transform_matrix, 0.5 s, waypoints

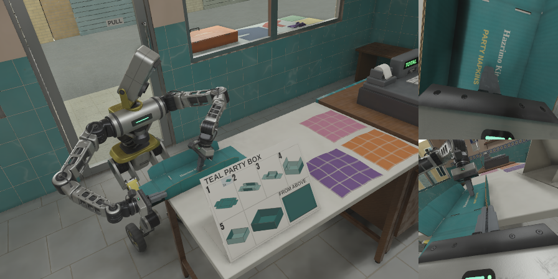R 523 -158 881, 14 99 -9, 99 -14 -3, 2. L 468 73 857, -4 -34 -94, -99 14 -1, 0. Base. Camera 1429 -540 1732, -69 49 -54, 63 77 -10
right matrix: 0.046 0.990 0.137 0.523 0.089 -0.140 0.986 -0.158 0.995 -0.033 -0.095 0.881; gripper: 0.002
left matrix: -0.135 -0.990 -0.044 0.468 -0.928 0.141 -0.343 0.073 0.346 -0.006 -0.938 0.857; gripper: 0.000
base: 0.000 0.000 0.000

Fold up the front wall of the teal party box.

right matrix: -0.292 0.942 0.167 0.511 0.139 -0.131 0.982 -0.157 0.946 0.309 -0.093 0.878; gripper: 0.003
left matrix: -0.135 -0.990 -0.048 0.468 -0.929 0.143 -0.341 0.073 0.344 -0.002 -0.939 0.852
